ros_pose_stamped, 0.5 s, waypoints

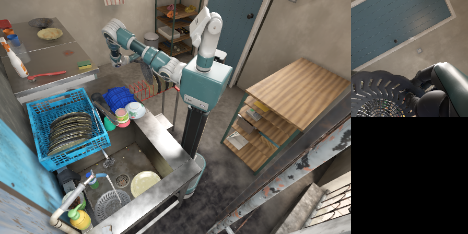R -215 -545 457, -51 50 -70, -81 1 59, 0, tips 17 61 118, 21 72 125, 4 70 125, -13 67 121, -27 77 110. Base. Camera 771 194 1251, -61 -26 -75, -48 87 9
pose: {position: {x: -0.2149, y: -0.5448, z: 0.4568}, orientation: {x: 0.590, y: -0.709, z: -0.383, w: 0.040}}
gripper: {position: 0.0000}
thumb: {thumb_x: 0.0172, thumb_y: 0.0611, thumb_z: 0.1180}
index: {index_x: 0.0211, index_y: 0.0720, index_z: 0.1251}
middle: {middle_x: 0.0045, middle_y: 0.0703, middle_z: 0.1246}
ring: {ring_x: -0.0126, ring_y: 0.0673, ring_z: 0.1209}
little: {little_x: -0.0272, little_y: 0.0765, little_z: 0.1097}
base: {forward: 0.0000, left: 0.0000, turn_left: 0.000}

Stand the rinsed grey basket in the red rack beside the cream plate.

pose: {position: {x: -0.2408, y: -0.5680, z: 0.4556}, orientation: {x: 0.623, y: -0.682, z: -0.377, w: 0.065}}
thumb: {thumb_x: 0.0168, thumb_y: 0.0749, thumb_z: 0.1091}
index: {index_x: 0.0210, index_y: 0.0570, index_z: 0.1210}
middle: {middle_x: 0.0041, middle_y: 0.0636, middle_z: 0.1225}
ring: {ring_x: -0.0124, ring_y: 0.0658, ring_z: 0.1203}
little: {little_x: -0.0272, little_y: 0.0767, little_z: 0.1097}
base: {forward: 0.0002, left: 0.0001, turn_left: 0.000}
